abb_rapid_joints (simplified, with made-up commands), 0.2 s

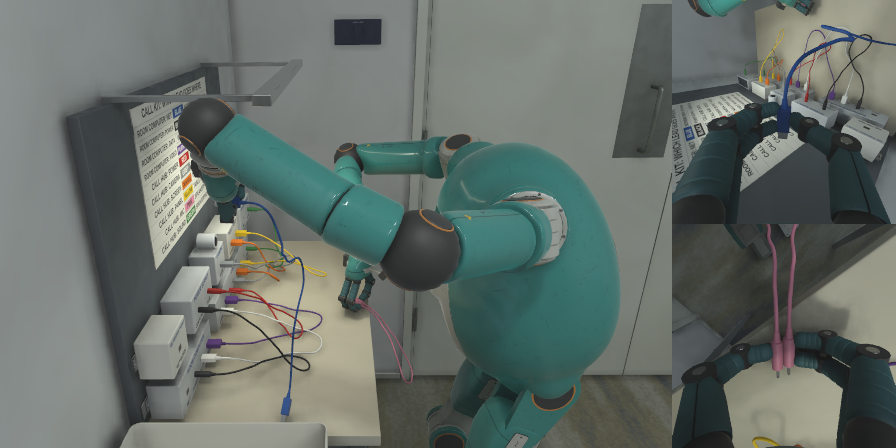R joints 84 52 -87 133 68 -80 44, 309 -116 0, 4 -3 -100, 55 84 0, 18, tips 0 -19 128, 12 17 129, -12 16 130. L joints 100 76 -55 77 136 -85 -54, 528 206 398, 8 -74 -67, 0 68 -74, 8, tips 0 13 144, 12 -13 146, -12 -13 147. Torso joints 460. Base. Camera 339 1010 682, 2 -93 -38, -100 -2 -1
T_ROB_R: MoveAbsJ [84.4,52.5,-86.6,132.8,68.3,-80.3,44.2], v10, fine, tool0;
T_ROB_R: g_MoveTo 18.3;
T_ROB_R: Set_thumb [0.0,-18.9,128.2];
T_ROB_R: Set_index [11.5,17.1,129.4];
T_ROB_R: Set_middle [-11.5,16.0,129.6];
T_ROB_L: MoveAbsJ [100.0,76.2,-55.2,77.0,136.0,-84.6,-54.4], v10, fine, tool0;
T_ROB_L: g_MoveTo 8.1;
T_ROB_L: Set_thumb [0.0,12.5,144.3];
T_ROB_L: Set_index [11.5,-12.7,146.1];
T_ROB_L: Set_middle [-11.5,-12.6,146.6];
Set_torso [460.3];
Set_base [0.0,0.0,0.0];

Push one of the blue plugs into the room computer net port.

T_ROB_R: MoveAbsJ [84.4,52.4,-86.6,132.8,68.3,-80.3,44.2], v10, fine, tool0;
T_ROB_R: g_MoveTo 14.7;
T_ROB_R: Set_thumb [0.0,-18.9,129.2];
T_ROB_R: Set_index [11.5,17.1,130.4];
T_ROB_R: Set_middle [-11.5,18.0,130.6];
T_ROB_L: MoveAbsJ [100.2,76.4,-54.6,81.1,135.7,-82.4,-51.1], v150, fine, tool0;
T_ROB_L: g_MoveTo 0.0;
T_ROB_L: Set_thumb [0.0,-19.5,124.3];
T_ROB_L: Set_index [11.5,15.3,131.1];
T_ROB_L: Set_middle [-11.5,14.4,131.9];
